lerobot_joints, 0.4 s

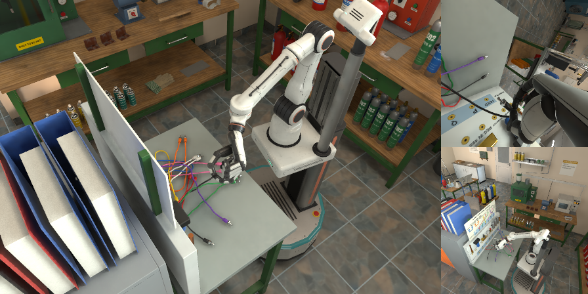R joints -14 -18 138 -94 -38 -6, 538 231 296, 92 22 -33, -36 83 -42, 0, tips 26 57 155, 29 77 156, 10 64 89, -14 61 79, -31 59 72. Torso joints 540. Base. Camera 831 953 1409, -26 -58 -77, -92 39 1
{"j1.pos": -14.1, "j2.pos": -18.3, "j3.pos": 137.7, "j4.pos": -93.6, "j5.pos": -38.4, "j6.pos": -6.0, "grip.pos": 0, "thumb_x.pos": 25.6, "thumb_y.pos": 56.9, "thumb_z.pos": 155.4, "index_x.pos": 29.5, "index_y.pos": 76.8, "index_z.pos": 156.0, "middle_x.pos": 9.5, "middle_y.pos": 63.7, "middle_z.pos": 89.2, "ring_x.pos": -14.2, "ring_y.pos": 61.0, "ring_z.pos": 79.3, "little_x.pos": -31.3, "little_y.pos": 59.4, "little_z.pos": 71.8, "t1.pos": 540.2, "forward.pos": 0.0, "left.pos": 0.0, "turn_left.pos": 0.0}

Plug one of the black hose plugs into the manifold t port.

{"j1.pos": -14.7, "j2.pos": -21.4, "j3.pos": 138.0, "j4.pos": -97.5, "j5.pos": -37.0, "j6.pos": -18.5, "grip.pos": 0, "thumb_x.pos": 26.5, "thumb_y.pos": 72.4, "thumb_z.pos": 147.1, "index_x.pos": 29.0, "index_y.pos": 64.1, "index_z.pos": 148.8, "middle_x.pos": 9.5, "middle_y.pos": 63.8, "middle_z.pos": 89.2, "ring_x.pos": -14.3, "ring_y.pos": 60.8, "ring_z.pos": 79.4, "little_x.pos": -30.4, "little_y.pos": 58.6, "little_z.pos": 72.6, "t1.pos": 540.2, "forward.pos": 0.2, "left.pos": 0.0, "turn_left.pos": 0.0}
